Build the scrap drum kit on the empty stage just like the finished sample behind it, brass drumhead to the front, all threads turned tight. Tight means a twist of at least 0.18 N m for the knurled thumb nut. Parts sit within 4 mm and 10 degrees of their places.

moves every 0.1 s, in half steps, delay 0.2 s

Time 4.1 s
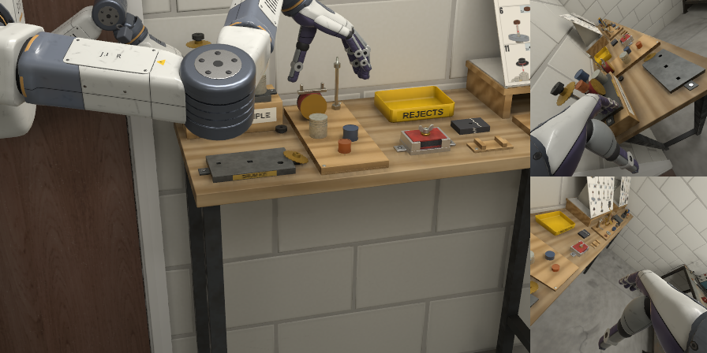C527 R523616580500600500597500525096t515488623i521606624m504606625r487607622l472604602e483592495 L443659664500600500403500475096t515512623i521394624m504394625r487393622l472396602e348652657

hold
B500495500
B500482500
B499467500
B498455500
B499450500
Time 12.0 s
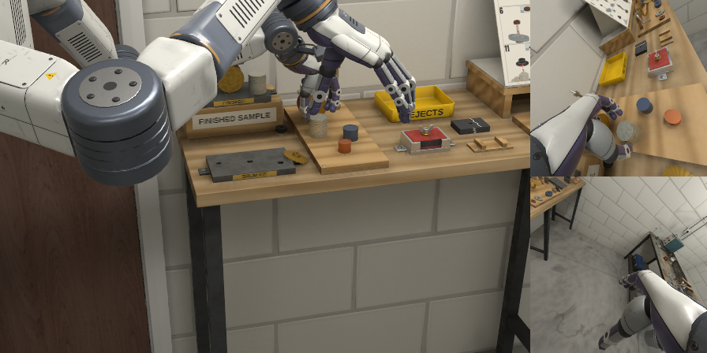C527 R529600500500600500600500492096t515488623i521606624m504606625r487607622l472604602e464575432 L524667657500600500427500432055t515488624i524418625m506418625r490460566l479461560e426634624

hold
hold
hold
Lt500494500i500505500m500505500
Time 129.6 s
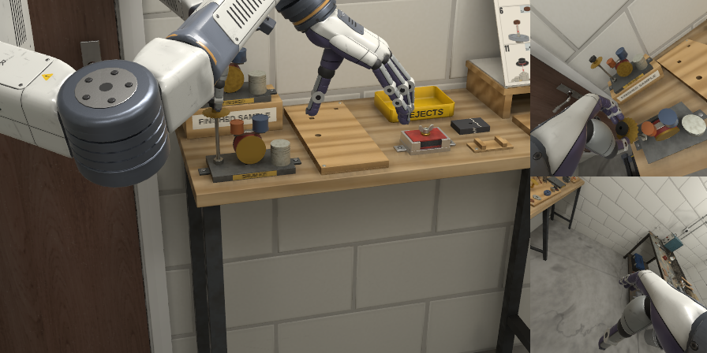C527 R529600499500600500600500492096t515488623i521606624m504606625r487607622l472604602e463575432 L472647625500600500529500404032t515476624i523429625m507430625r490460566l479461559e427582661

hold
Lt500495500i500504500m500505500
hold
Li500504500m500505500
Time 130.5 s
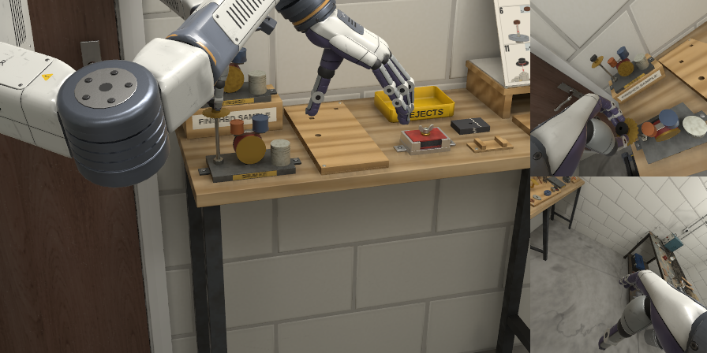C527 R529600499500600500600500492096t515488623i521606624m504606625r487607622l472604602e463575432 L472647625500600500530500404021t515471624i523435625m507435625r491460566l479461559e427583661

L500498500500504500500t501486496m500508497r500500497l501499497
L500498500500514500500
L500500500500540500500t501487496i499507498r499500497l500500498
L500500500500574500500m500507498r499500497l500500498
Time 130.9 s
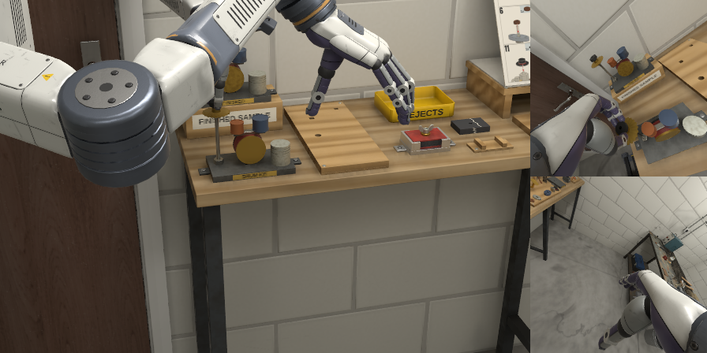C527 R529600499500600500600500492096t515488623i521606624m504606625r487607622l472604602e463575432 L472647625500600500529500404018t515469624i523435625m506436625r491460562l479461556e427583661

L500500500500600500500t500488497i499506499m500506498l500500498
L497500499500612500500t499489497r500499497l500499498
L497500499500614500500m500505498l500499498
L500500500500614500500t499490497i500505498
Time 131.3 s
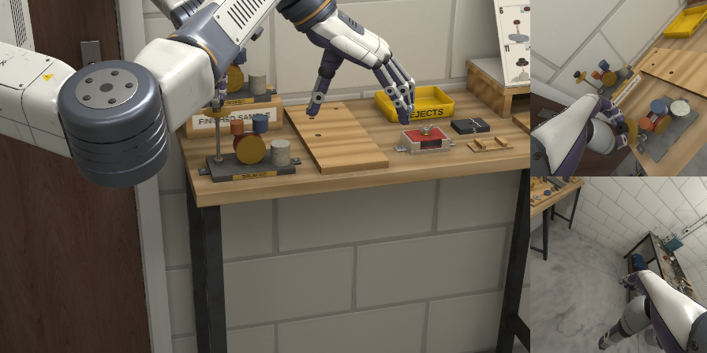C527 R529600499500600500600500492096t515488623i521606624m504606625r487607622l472604602e463575432 L472647625500600500486500401018t516469624i523435625m506437625r490460559l479460553e421578664

L500500500499614498500t499491498i500504499m500504499r500499499l500499499
L500500500497614499500t499492498r500498499e407414503
L497500499497612499500
L498500501497608499500
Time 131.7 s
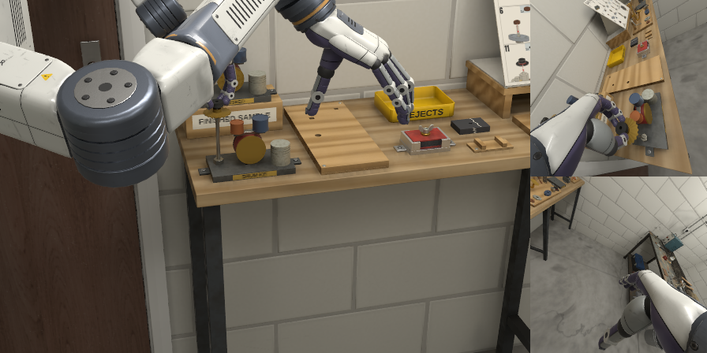C527 R529600499500600500600500492096t515488623i521606624m504606625r487607622l472604602e463575432 L472647625500600501420500440018t516470624i524436625m506437625r490459557l478459552e404563668

L498500501499594498500t499493498i499503499
L501500502499564498500t499494498m500503498
L503500501497540499500
L503500501497528499500m500503499
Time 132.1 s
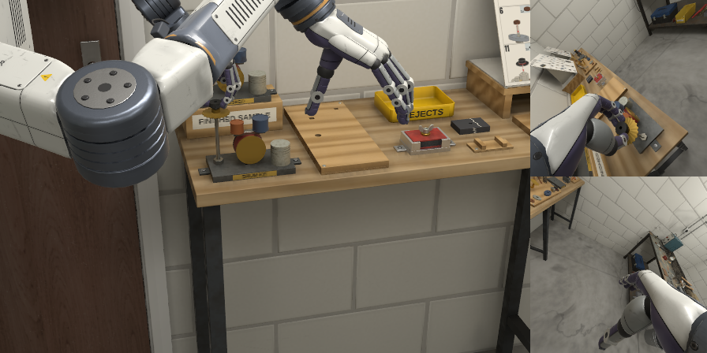C527 R529600499500600500600500492096t515488623i521606624m504606625r487607622l472604602e463575432 L471647625499600501400499501019t515470624i524436625m506436625r490457556l478459551e393550666

L501498502500526500500t499490498i500504499m500504499
L500498500500526500500t499487497i499506499m500506499e518478495
L500500500500526500500m500506498
L501500502499524498500t500489497
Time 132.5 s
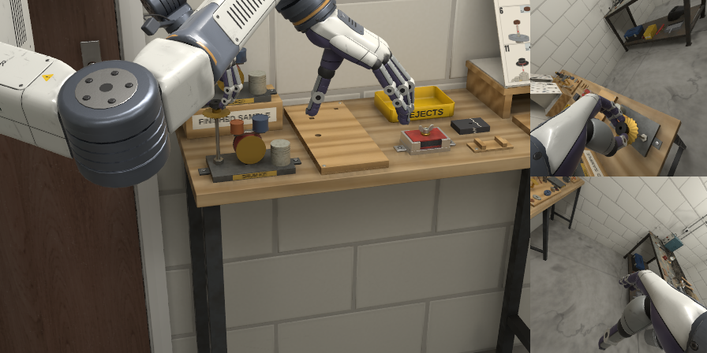C527 R529600499500600500600500492096t515488623i521606624m504606625r487607622l472604602e463575432 L471647625500600500405500532019t515470624i523436625m506436625r490457556l478459551e396545665

L499500503500524500500t499492498i500504499m500505499
L501498502500528500500t499494499i500503499m500504499
L503500498500530500500t499495499m500503499
L502500496500532500500t499496499i499502499m500502499r500500501l501500501e587450457
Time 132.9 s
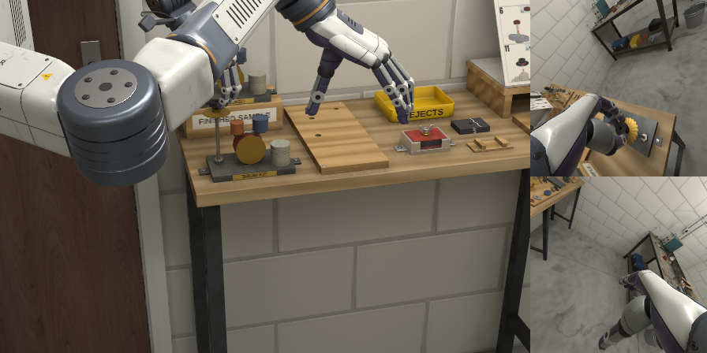C527 R529600499500600500600500492096t515488623i521606624m504606625r487607622l472604602e463575432 L471647625500600500412500547018t515469624i523436625m506436625r490457556l478459551e403537663

L499500496498532501500t499497499i500501500r500501502l501501502
L497500499498532501500t499498499m500501499r500501503l501501503e551480472
L497502499500532500500r500501504l500501503
L498500501500534500500
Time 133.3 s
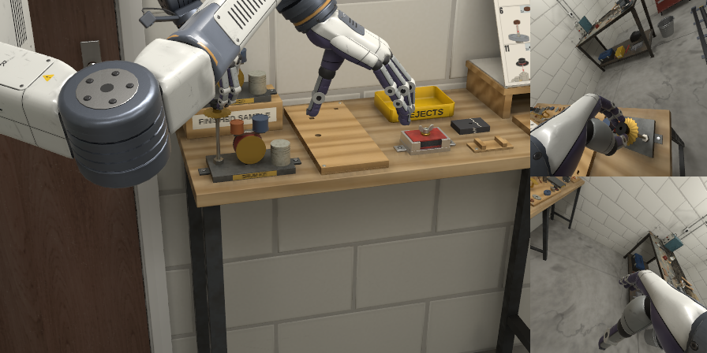C527 R529600499500600500600500492096t515488623i521606624m504606625r487607622l472604602e463575432 L472647625500600500424500565020t514471624i523436625m506436626r490458557l479459552e421526655

L498500501500556500500t500496499m500502499
L501500502500586500500t500494499i499502499m500503499
L502500499501606502500r500500499l501500499
L501500497501612502500t500493498i499503499e574514459
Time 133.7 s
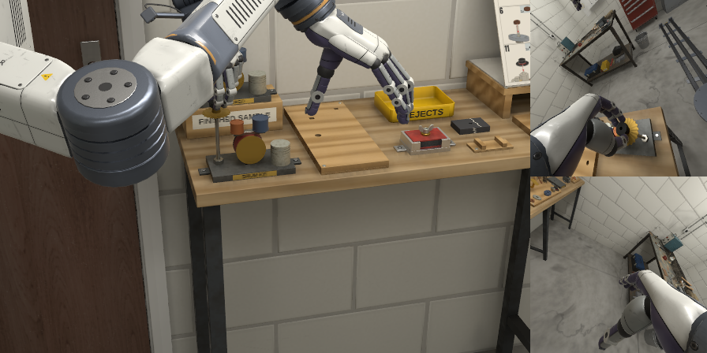C527 R529600499500600500600500492096t515488623i521606624m504606625r487607622l472604602e463575432 L472647625501600500439500580020t514471624i524436625m506436625r490459561l478460555e431524649

L499500498498612501500t500493498m500503499r500499498l500499498e546530485
L498500501498612501500r499499498e529534500
L499500503500612500500t500492498i500504499m500504499r499499498l500499498e526532499
L501500502502612499500r500499498e525528495
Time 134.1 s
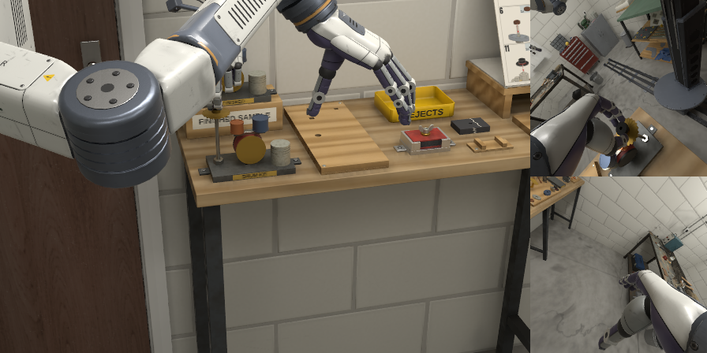C527 R529600499500600500600500492096t515488623i521606624m504606625r487607622l472604602e463575432 L472647624500600500516500599019t515470624i523436625m506436625r490459560l479460554e445526642

L500500500500614500500t499492498r500499498l500500498e524524493
L502500499500612500500i499504499e527518486
L500500500500612500500e525512483
L500500500502612499500e520510486
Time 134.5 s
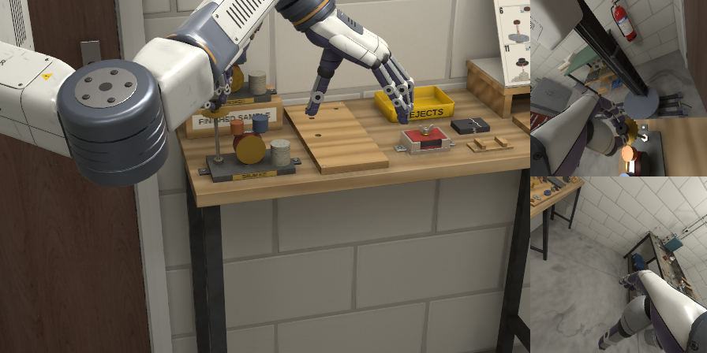C527 R529600499500600500600500492096t515488623i521606624m504606625r487607622l472604602e463575432 L471647625500600500580500560019t515470624i524436625m506437625r490457557l478459552e450532641

L500500500502612499500t499493498m500503499e514506488
L502500499500610500500e512502489
L500500500500578500500
L502500499500536500500i500503499l501500501
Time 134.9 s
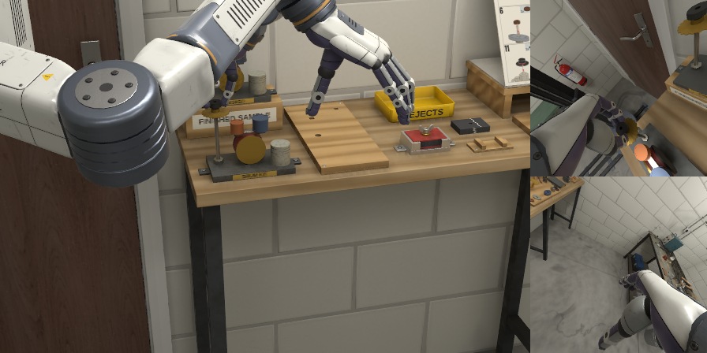C527 R529600499500600500600500492096t515488623i521606624m504606625r487607622l472604602e463575432 L472647625500600500599500487019t515470624i523436625m506437625r490457557l478459551e454534639

hold
L500500500
hold
hold
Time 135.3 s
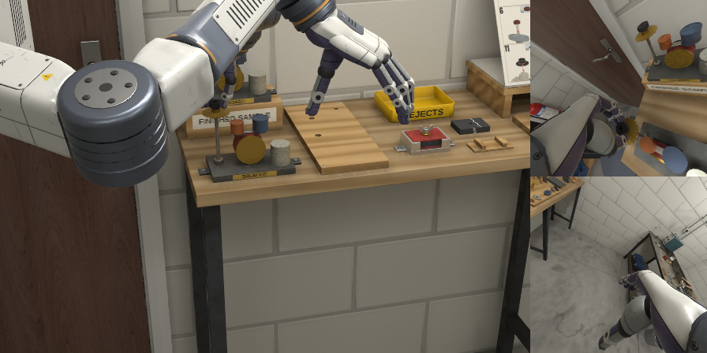C527 R529600499500600500600500492096t515488623i521606624m504606625r487607622l472604602e463575432 L472647625500600500588500453019t515470624i524436625m506437625r490457557l478459552e455533637

hold
L500500500
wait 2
Lt500495499i499502499m500502499
L500502500t500499500i500501500m500501500
Lt500502500i500498500m500498500
Lt500504500i500496500m500496500
Lt500505500i500495500m500495500
Lm500495500r500500501
Lr500502503l500500503
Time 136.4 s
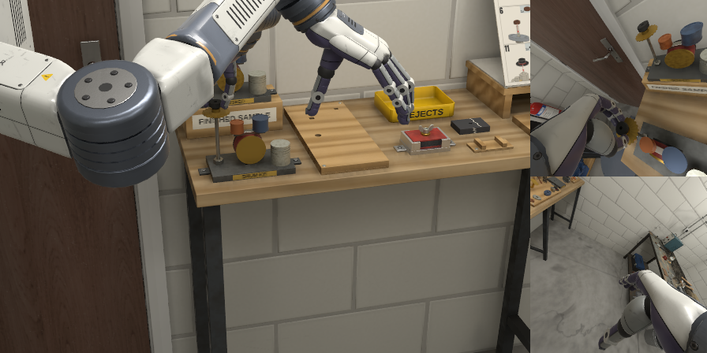C527 R529600499500600500600500492096t515488623i521606624m504606625r487607622l472604602e463575432 L472647625500600500589500454025t515473624i524433625m506434625r490457557l479459552e455533637

Lr500501503l500501503
L500500500500496500500r500503504
L500500500500488500500r500502504l501502503
L500500500500466500500r500502504l501501503
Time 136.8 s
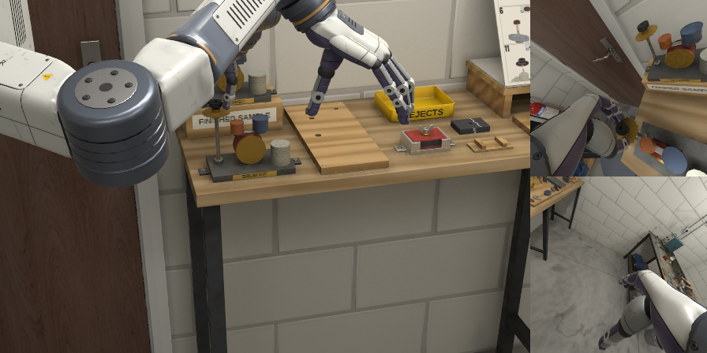C527 R529600499500600500600500492096t515488623i521606624m504606625r487607622l472604602e463575432 L472647625500600500589500454031t515476624i524430625m506430625r490458560l478459554e455534637

L499500503500432500500r500500502l501501503
L499500503500404500500r500500502l500500502
L499500503500390500500r500500502l500500502
L500500500500388500500r500500502
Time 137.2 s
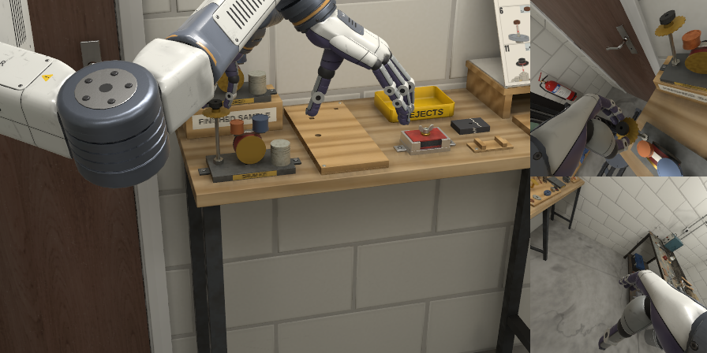C527 R529600499500600500600500492096t515488623i521606624m504606625r487607622l472604602e463575432 L472647625500600500599500484031t515476624i524430625m506430625r490460564l479461558e453535640

L500500500500388500500
L500500500500388500500
L500500500499390498500
L498500501499390498500
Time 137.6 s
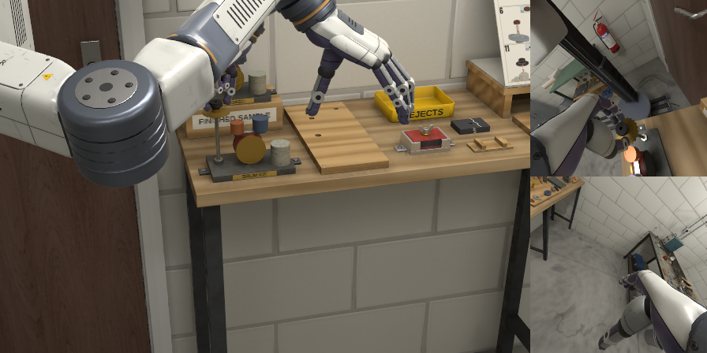C527 R529600499500600500600500492096t515488623i521606624m504606625r487607622l472604602e463575432 L472647625500600501582500558031t515476624i524430625m506430625r490460566l479461559e444539649

L497500499499388498500
L499500498500390500500
L501500497500388500500
L501500497500388500500
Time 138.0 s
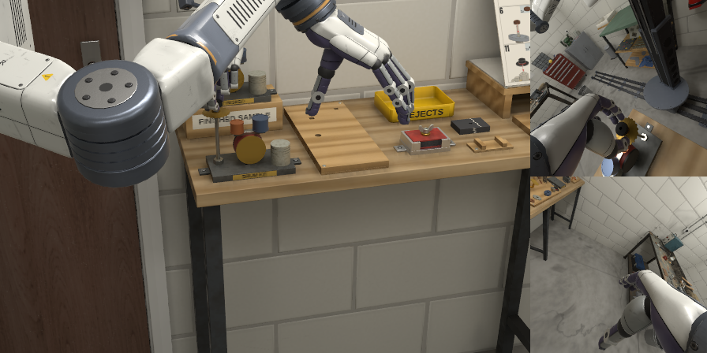C527 R529600499500600500600500492096t515488623i521606624m504606625r487607622l472604602e463575432 L472647625500600500528500596031t515476624i524430625m506430625r490460566l479461559e426542659

L500500500499388498500
L498500501500388500500
L499500503500388500500
L499500503502388499500
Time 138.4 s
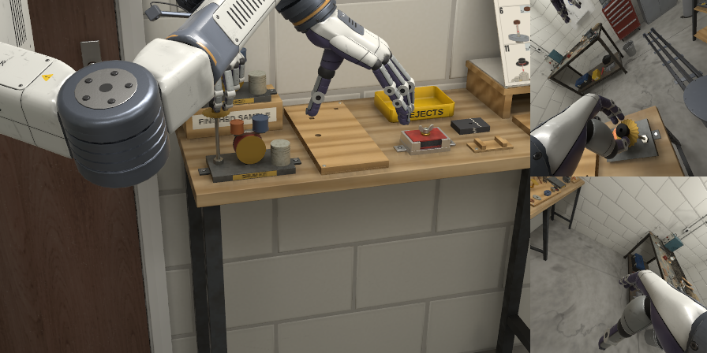C527 R529600499500600500600500492096t515488623i521606624m504606625r487607622l472604602e463575432 L472647624500600500453500588031t515476624i524430625m506430625r490460566l479461559e414536661

L498500501502390499500
L500500500503390501500e479536515
L500500500501388502500
L500500500502388499500
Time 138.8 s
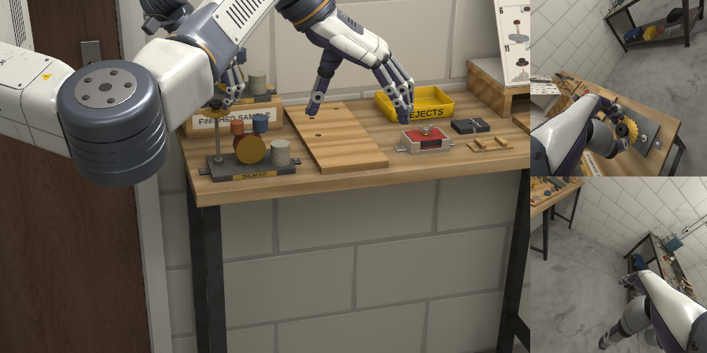C527 R529600499500600500600500492096t515488623i521606624m504606625r487607622l472604602e463575432 L472647625500600499405500530031t515476624i524430625m506430625r490460566l479461559e405536662

L503500501502388499500
L503500501503388501500
L501500502501388502500
L500502500501388502500
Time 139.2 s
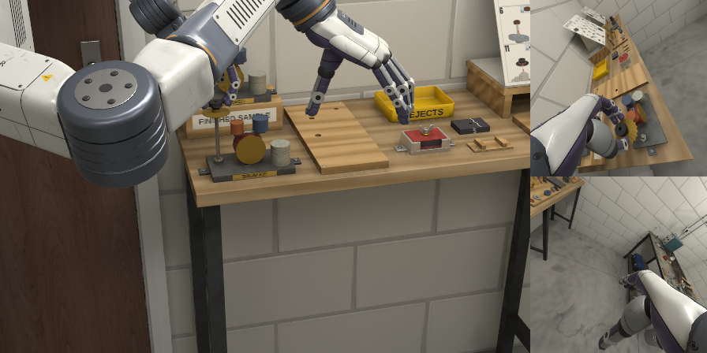C527 R529600499500600500600500492096t515488623i521606624m504606625r487607622l472604602e463575432 L472647625501600499411500455031t515476624i524430625m506430625r490460566l479461559e405551666

L503500501503388501500
L502500499503398501500
L503500498501422502500e553564471
L502502499501444502500e554496487
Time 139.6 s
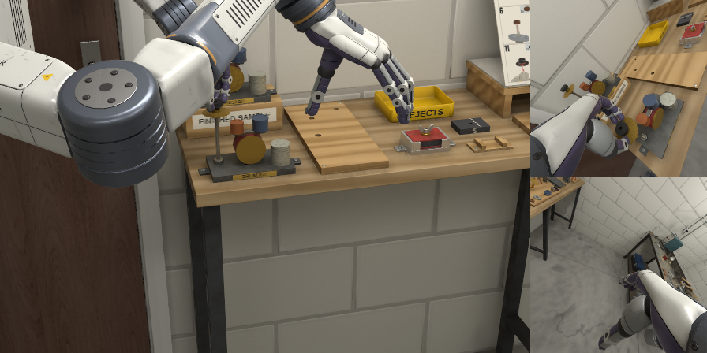C527 R529600499500600500600500492096t515488623i521606624m504606625r487607622l472604602e463575432 L471647625501600499476499403031t515476624i524430625m506430625r490460566l479461559e413581665

L504500502501454502500e553462495
L501500504500456500500e542468493
L501498502500460500500e533474495
L500500500500476500500
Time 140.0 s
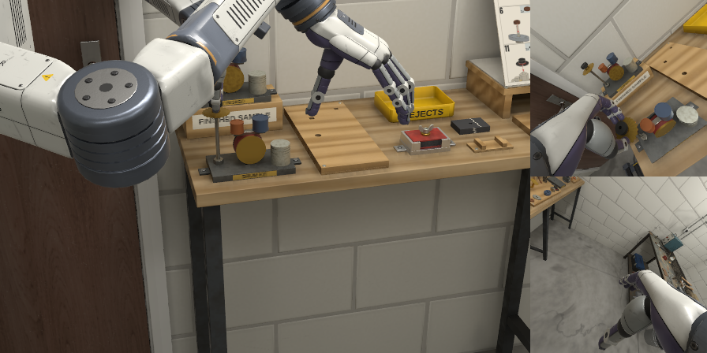C527 R529600499500600500600500492096t515488623i521606624m504606625r487607622l472604602e463575432 L472647625500600500515500401031t515476624i524430625m506430625r490460566l479461559e423586661

hold
hold
L500500500500500500500
Lt500499500m500501500
Lt500495500i500504500m500505500
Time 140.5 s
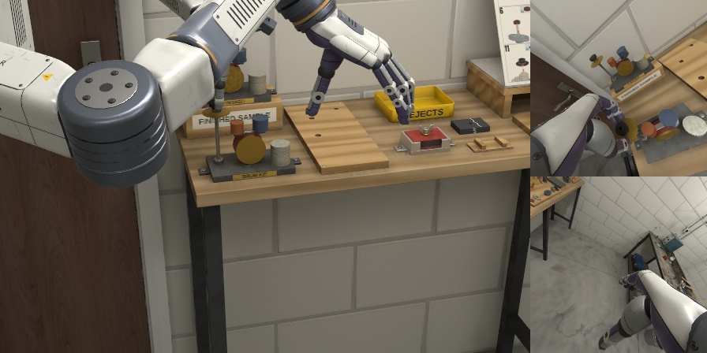C527 R529600499500600500600500492096t515488623i521606624m504606625r487607622l472604602e463575432 L472647625500600500530500404031t515476624i524430625m506430625r490460566l479461559e427583661

hold
Lt500496500m500505500
Lt500501500i500499500m500501500
Lt501493498i499503499m500504498r500499499
Lt501484496i499507499m500507497r500500497l500500497
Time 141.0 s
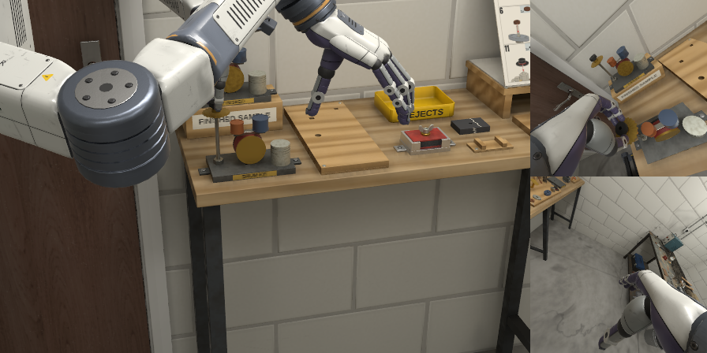C527 R529600499500600500600500492096t515488623i521606624m504606625r487607622l472604602e463575432 L472647625500600500530500405023t515472624i524434625m506435626r490460566l479461559e427583661

Lt501488497i499506499m500506498l501500497
Lt501491498i500504499r500500497
L500500500500506500500t501491497i499505498m500506498r500500497l501499498
L500500500500516500500t501490497l501499498
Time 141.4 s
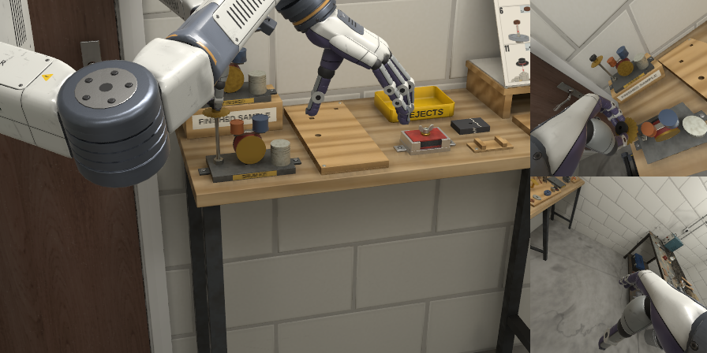C527 R529600499500600500600500492096t515488623i521606624m504606625r487607622l472604602e463575432 L472647625500600500530500405019t515469624i523435625m506435625r490460563l479461557e427583661

L500500500500544500500t500490497i499506499m500506498r500500497l500500498
L500500500500578500500i500505499r500500497l500500498
L498500501500602500500
L498500501500610500500r500499498l500499498
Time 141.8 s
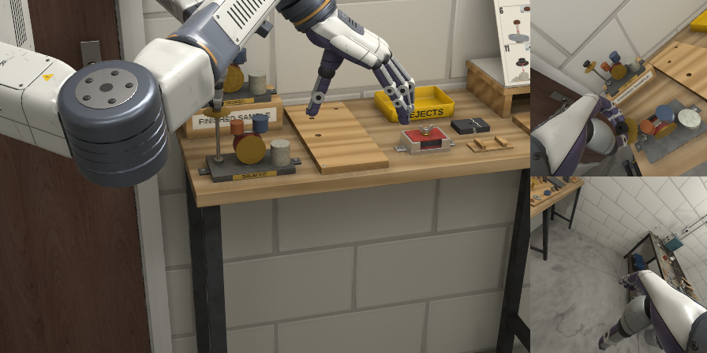C527 R529600499500600500600500492096t515488623i521606624m504606625r487607622l472604602e463575432 L472647625500600500510500400019t516470624i523435625m506436625r490460560l479460554e426582661

L498500501500612500500t499489497i499506499m500506498r500499498l500499498
L500500500500614500500t499488497
L500500500499614498500r500499499l500499499
L499500498499614498500l500499499e412414502
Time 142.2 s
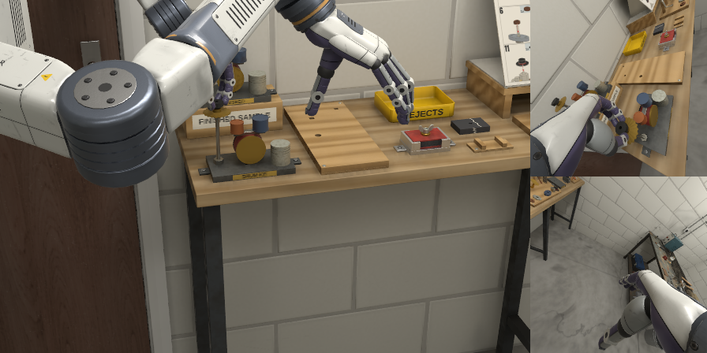C527 R529600499500600500600500492096t515488623i521606624m504606625r487607622l472604602e463575432 L472647625500600500448500415018t516469624i524436625m506436625r490459558l479460552e412571666

L497500499499612498500t499490497i499505498m500505498r499499499
L498500501498610501500t499491498i499504499m500504499r499499499
L499500503498592501500t499493498i499503499m500503499r499499499
L504498502497562499500r500498499
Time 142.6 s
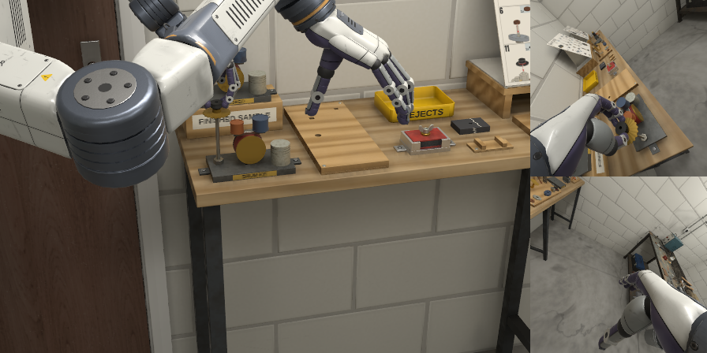C527 R529600499500600500600500492096t515488623i521606624m504606625r487607622l472604602e463575432 L471647625499600501401500485018t516470624i524436625m506436625r490458556l478458551e396555667

L503500501496540498500t498493498i500503499
L503500501499530498500
L500500500500528500500
L500500500500528500500m500504499
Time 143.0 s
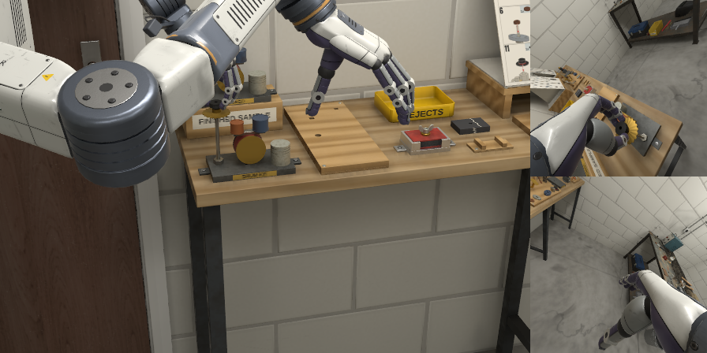C527 R529600499500600500600500492096t515488623i521606624m504606625r487607622l472604602e463575432 L472647625500600500404500527019t515470624i524436625m506436625r490457556l478458551e395547666

L500500500500528500500
L501498502499528498500t499492498
L501498502499528498500
L503500501500530500500
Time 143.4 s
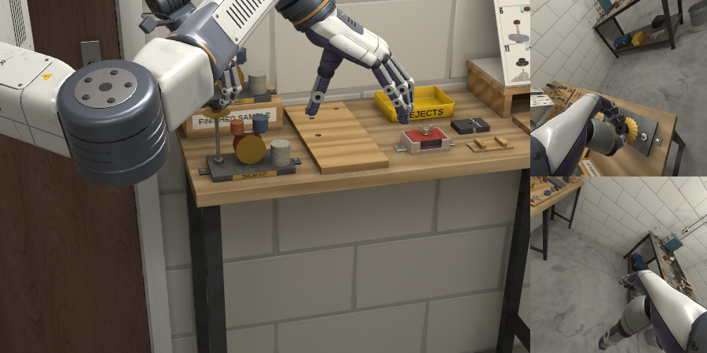C527 R529600499500600500600500492096t515488623i521606624m504606625r487607622l472604602e463575432 L471647625500600501411500545019t515470624i524436625m506436625r490457556l478458551e400540664

L502500499500534500500t499493498
L501500497498536501500
L499500498498536501500e562474467
L499500498500536500500
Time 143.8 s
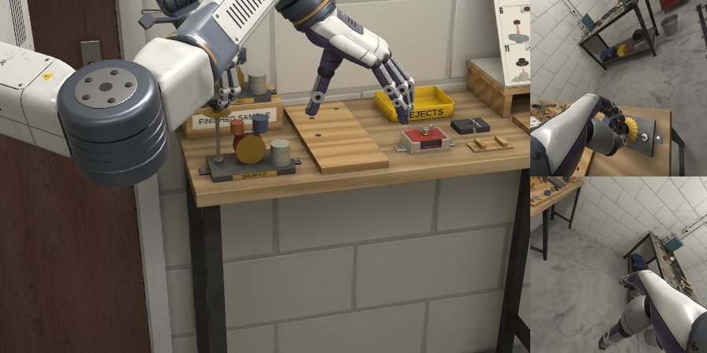C527 R529600499500600500600500492096t515488623i521606624m504606625r487607622l472604602e463575432 L472647625501600500422500563019t515470624i524435625m506436625r490457556l478458551e415529658

L498500501500544500500t500493498
L498500501500570500500
L500500500501596502500
L502500499501610502500
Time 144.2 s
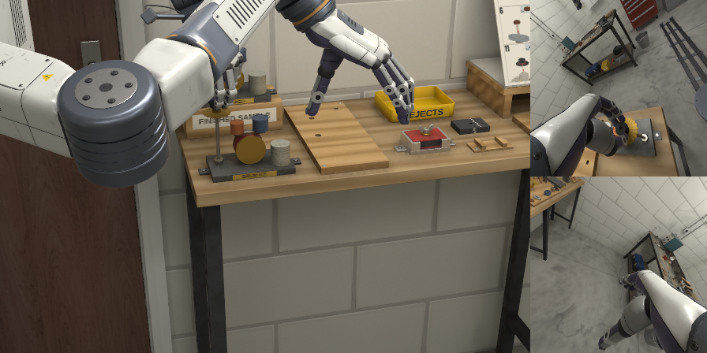C527 R529600499500600500600500492096t515488623i521606624m504606625r487607622l472604602e463575432 L472647625501600500439500579019t515470624i524436625m506436625r490457555l478458551e427525652

L501500497499610503500t499492498i499504499e570514461
L499500498498612501500m500504498e546526483
L498500501500612500500e532530493
L499500503500612500500e527528493
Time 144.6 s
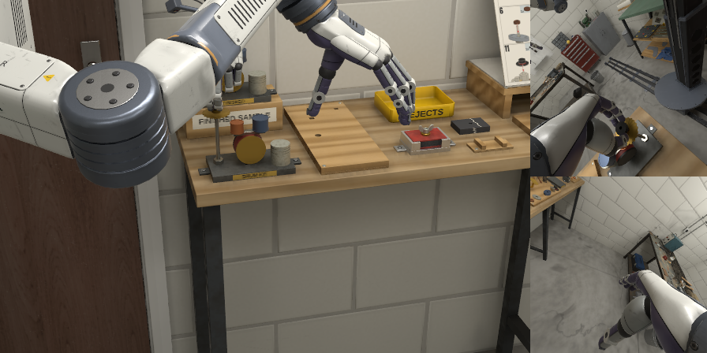C527 R529600499500600500600500492096t515488623i521606624m504606625r487607622l472604602e463575432 L472647624500600500514500599019t516470624i524436625m506436625r490457556l478458551e444526642

L501500502500612500500e526524492
L502500499500612500500t499491498e524522493
L502500499500612500500e522518490
L500498500500612500500e519514489
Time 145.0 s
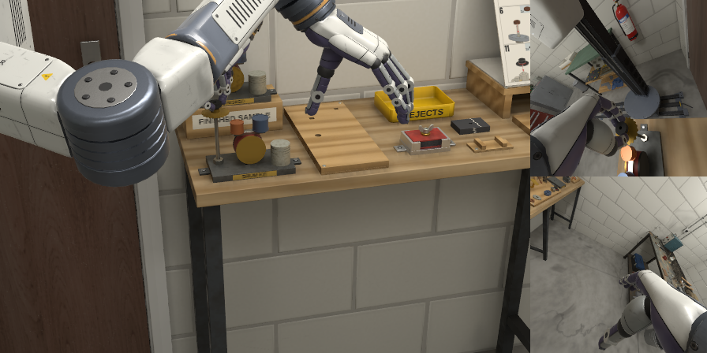C527 R529600499500600500600500492096t515488623i521606624m504606625r487607622l472604602e463575432 L472647625500600499579500561019t516470624i524436625m506436625r490457556l478458551e450531641

L498498501502610499500e516510489
L500500500502610499500e514500485
L500500500500600500500t498493498e511498488
L501498497500562500500
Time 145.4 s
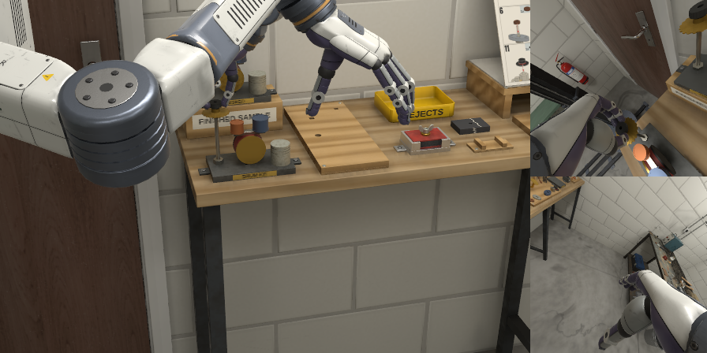C527 R529600499500600500600500492096t515488623i521606624m504606625r487607622l472604602e463575432 L472647625500600500599500489019t516470624i524436625m506436625r490457556l478458551e453534639

hold
hold
hold
Lt499495499i500502499m500502499
